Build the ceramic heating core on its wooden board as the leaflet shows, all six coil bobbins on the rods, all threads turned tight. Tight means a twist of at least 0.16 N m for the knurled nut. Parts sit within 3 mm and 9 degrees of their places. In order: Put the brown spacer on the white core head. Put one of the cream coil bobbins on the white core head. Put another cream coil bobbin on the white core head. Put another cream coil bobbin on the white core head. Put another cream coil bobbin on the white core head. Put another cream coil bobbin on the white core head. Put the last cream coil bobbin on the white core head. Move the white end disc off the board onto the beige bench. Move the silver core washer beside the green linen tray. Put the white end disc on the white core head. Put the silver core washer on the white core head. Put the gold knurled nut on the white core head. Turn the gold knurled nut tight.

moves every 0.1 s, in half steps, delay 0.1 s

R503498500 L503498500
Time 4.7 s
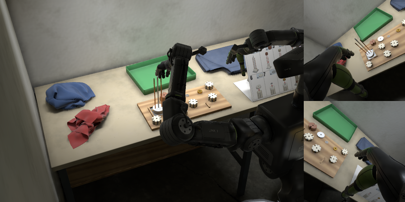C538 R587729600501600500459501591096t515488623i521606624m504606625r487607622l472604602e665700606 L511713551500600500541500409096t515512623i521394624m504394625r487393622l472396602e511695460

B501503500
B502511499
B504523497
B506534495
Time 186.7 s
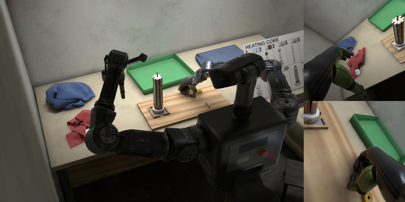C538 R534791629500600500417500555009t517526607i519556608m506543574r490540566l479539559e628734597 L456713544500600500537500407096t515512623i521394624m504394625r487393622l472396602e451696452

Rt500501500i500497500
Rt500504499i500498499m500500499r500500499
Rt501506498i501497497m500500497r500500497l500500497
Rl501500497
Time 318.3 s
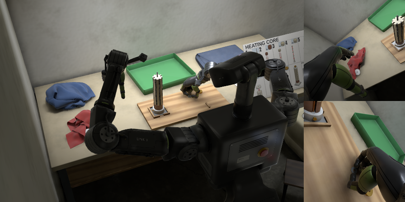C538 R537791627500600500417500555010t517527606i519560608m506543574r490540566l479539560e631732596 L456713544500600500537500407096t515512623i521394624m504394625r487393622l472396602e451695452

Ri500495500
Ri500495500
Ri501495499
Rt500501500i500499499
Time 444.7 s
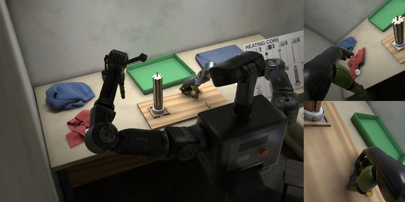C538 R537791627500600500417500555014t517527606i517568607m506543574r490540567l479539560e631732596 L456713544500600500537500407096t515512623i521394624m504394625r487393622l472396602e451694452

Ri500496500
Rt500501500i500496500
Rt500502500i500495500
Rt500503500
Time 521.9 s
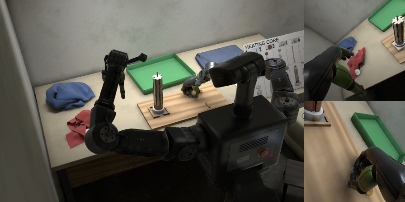C538 R538791627500600500417500555005t517531607i518559608m507543574r490540566l479539560e632731596 L456713544500600500537500407096t515512623i521394624m504394625r487393622l472396602e451695452

Ri501494500
Rt500503499i501494499
Rt500503499
Rt500503500
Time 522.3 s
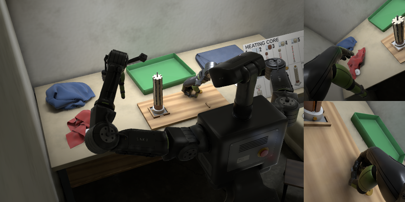C538 R538791627500600500417500555000t517535607i519552608m507543574r490540566l479539560e632731596 L456713544500600500537500407096t515512623i521394624m504394625r487393622l472396602e451695452

Rt500503500
Rt500503500
Rt500505500
Rt500505500
Rt500501499i500499499
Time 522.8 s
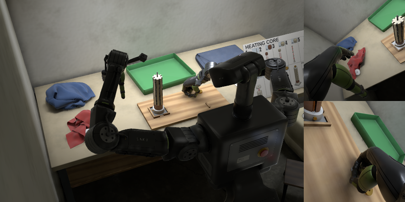C538 R538791627500600500417500555000t517540607i519552608m507543574r490540566l479539560e632731596 L456713544500600500537500407096t515512623i521394624m504394625r487393622l472396602e451695452

Rt501502498i501497498m500500498r500500498l500500498
R501496498
R501486498t500498500i499502500
R502472497t500490501i499512501m500500501r500500501l500500501
R504464498t499485500i498517500
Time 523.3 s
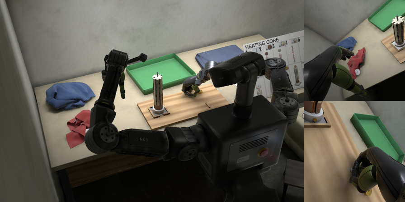C538 R538789627500600500417500555000t517539606i519552607m507544572r490540564l478539558e632731596 L456713544500600500537500407096t515512623i521394624m504394625r487393622l472396602e451695452

R503462500i498516500
R501464498t499492500
R501468498t500497500
R503480500
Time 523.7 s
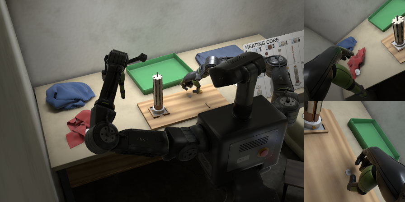C538 R538782627500600500417500555017t516525607i517570608m507544574r490540566l478539559e632728596 L456713544500600500537500407096t515512623i521394624m504394625r487393622l472396602e451695452

R503492500
hold
hold
R501516498
R501532498
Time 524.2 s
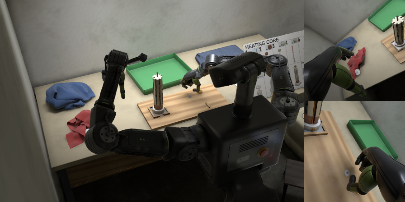C538 R538780627500600500417500555018t517524607i517570608m507544574r490540566l478539559e632728596 L456713544500600500537500407096t515512623i521394624m504394625r487393622l472396602e451695452

R503542500
R503538500e500512500
R503530500
R503518500
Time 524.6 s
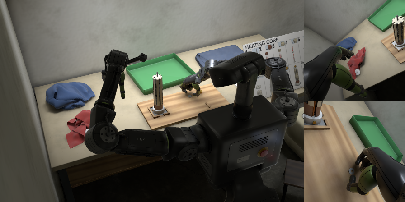C538 R538789627500600500417500555018t517524607i517570608m507544574r490540566l478539559e632731596 L456713544500600500537500407096t515512623i521394624m504394625r487393622l472396602e451695452

hold
R503502500
hold
hold
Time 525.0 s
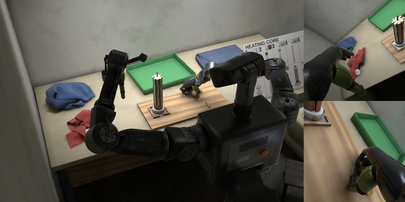C538 R538791627500600500417500555018t517524607i517570608m507544574r490540566l478539559e632732596 L456713544500600500537500407096t515512623i521394624m504394625r487393622l472396602e451695452

Rt501505500i501495500
hold
Ri500495500
Rt500502500i500495500
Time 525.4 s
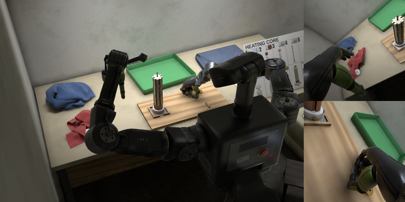C538 R538791627500600500417500555012t518528607i518566608m507544574r490540566l478539559e632732596 L456713544500600500537500407096t515512623i521394624m504394625r487393622l472396602e451695452

Ri500495500
Rt500501500i501495500
Rt500503500i501495500
Rt500504500i500501500
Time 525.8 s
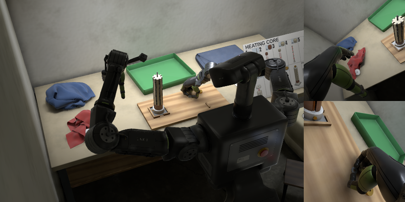C538 R538791627500600500417500555007t518530607i518560608m507544574r490540566l478539559e632732596 L456713544500600500537500407096t515512623i521394624m504394625r487393622l472396602e451695452

Rt500504500
Rt500504500
hold
Rt500503500
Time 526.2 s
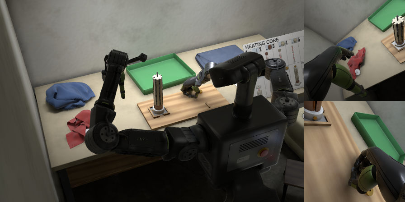C538 R538791627500600500417500555002t518536607i518562608m507544574r490540566l478539559e632732596 L456713544500600500537500407096t515512623i521394624m504394625r487393622l472396602e451695452

Rt500503500
Rt500499499i500498499
Rt500501498i500496498m500500497r500500497l501500498
Rt500501500i501495500m500500501r500500501l501500500
Rr500500501
Rt500502501i500497501
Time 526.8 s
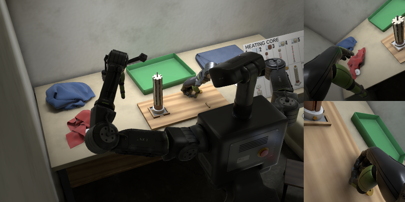C538 R538791627500600500417500555000t518537606i519558607m507543573r490540565l479539558e632732596 L456713544500600500537500407096t515512623i521394624m504394625r487393622l472396602e451695452

Ri500496500l500500501
Rt500502500i500495500
Rt500503500
Rt500504500i501496500
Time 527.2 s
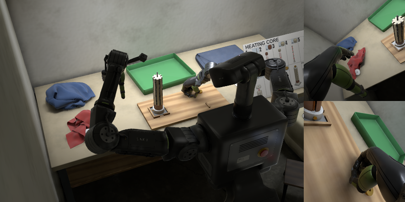C538 R538791627500600500417500555000t518539607i519554608m507543574r490540566l479539560e632732596 L456713544500600500537500407096t515512623i521394624m504394625r487393622l472396602e451695452

Rt500500499i500499500
Rt500502498i500497499m500500499r500500499l500500499
Rt500504497i500496497m500500497r500500497l500500497
Ri501496498l501500497
Rm500500497r500500497
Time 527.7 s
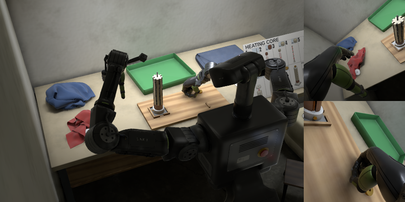C538 R538791627500600500417500555000t517541606i519552607m507544572r490540564l479539557e632732596 L456713544500600500537500407096t515512623i521394624m504394625r487393622l472396602e451695452

R501494498r500500498l501500498
R501484498t500499500i499502499r500500499l500500499
R501472498t500491501i498511500m499500502r500500502l500500502
R503464500t500485501i498517500
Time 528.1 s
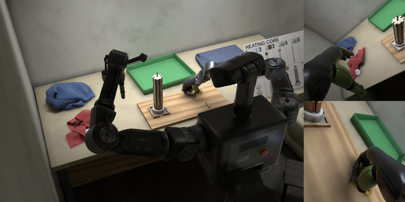C538 R538789627500600500417500555000t517539606i519554607m507543571r490540563l479539556e632730596 L456713544500600500537500407096t515512623i521394624m504394625r487393622l472396602e451695452

R503460500t500485502i498516501l500500503
R504464498m500500502r500500502
R504468498t499496499
R501480498
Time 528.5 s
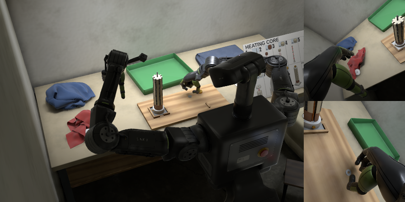C538 R538782627500600500417500555017t517525608i517570608m506543573r490540565l479539559e632728596 L456713544500600500537500407096t515512623i521394624m504394625r487393622l472396602e451695452

hold
hold
R503498500
R503500500
R504514498
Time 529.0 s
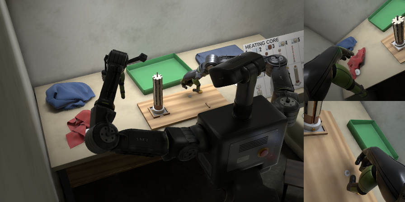C538 R538781627500600500417500555018t516524606i517570608m506543574r490540566l479539559e632727596 L456713544500600500537500407096t515512623i521394624m504394625r487393622l472396602e451695452

R504530498
R501540498
R501538498e497512500
R503530500
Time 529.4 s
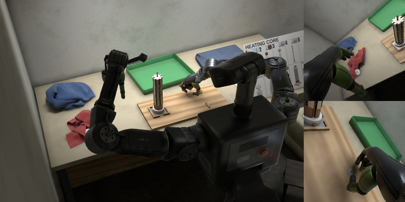C538 R538789627500600500417500555018t516524606i517570608m506543574r490540566l479539559e632730596 L456713544500600500537500407096t515512623i521394624m504394625r487393622l472396602e451695452

R503516500
R504508498
hold
R503498500
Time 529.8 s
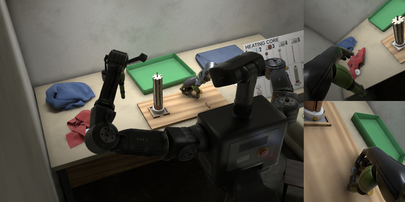C538 R538791627500600500417500555018t516524606i517570608m506543574r490540566l479539559e632731596 L456713544500600500537500407096t515512623i521394624m504394625r487393622l472396602e451695452

hold
Rt501505500i501495500
hold
Ri501495500
Ri500495500
Ri500495500
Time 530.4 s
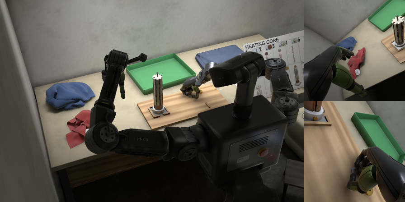C538 R538791627500600500417500555011t517529606i518566608m506543574r490540566l479539559e632731596 L456713544500600500537500407096t515512623i521394624m504394625r487393622l472396602e451695452

Rt500501500i500495500
Rt500503500i501495500
Rt500504500i501495500
Rt500504500i501495500
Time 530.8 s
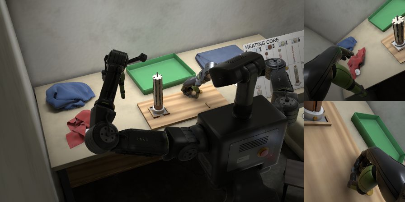C538 R538791627500600500417500555007t517530606i518560608m506543574r490540566l479539559e632731596 L456713544500600500537500407096t515512623i521394624m504394625r487393622l472396602e451695452

Rt500503500i500495500
Rt500503500i500495500
Rt500503500i500495499
Rt500503500
